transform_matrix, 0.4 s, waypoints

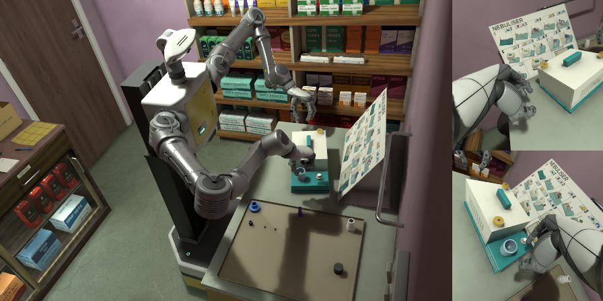R 545 -57 128, 0 0 -100, 69 72 0, 24, tips 14 23 134, 16 79 135, 7 47 79, -11 43 71. L 462 289 110, 9 -36 -93, -99 3 -11, 31, tips 15 -27 134, 26 -74 135, 7 -74 135, -11 -44 71. Base. Camera 832 -1060 1168, -39 65 -65, 91 37 -18
right matrix: -0.720 0.694 -0.001 0.545 0.694 0.720 -0.005 -0.057 -0.003 -0.004 -1.000 0.128; gripper: 0.024; thumb: 0.014 0.023 0.134; index: 0.016 0.079 0.135; middle: 0.007 0.047 0.079; ring: -0.011 0.043 0.071
left matrix: -0.068 -0.993 0.093 0.462 -0.931 0.029 -0.365 0.289 0.360 -0.112 -0.926 0.110; gripper: 0.031; thumb: 0.015 -0.027 0.134; index: 0.026 -0.074 0.135; middle: 0.007 -0.074 0.135; ring: -0.011 -0.044 0.071
base: 0.000 0.000 0.000

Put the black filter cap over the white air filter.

right matrix: -0.720 0.694 -0.001 0.623 0.694 0.720 -0.004 -0.187 -0.003 -0.004 -1.000 0.122; gripper: 0.025; thumb: 0.014 0.022 0.134
left matrix: -0.068 -0.993 0.093 0.462 -0.931 0.029 -0.364 0.288 0.359 -0.111 -0.927 0.110
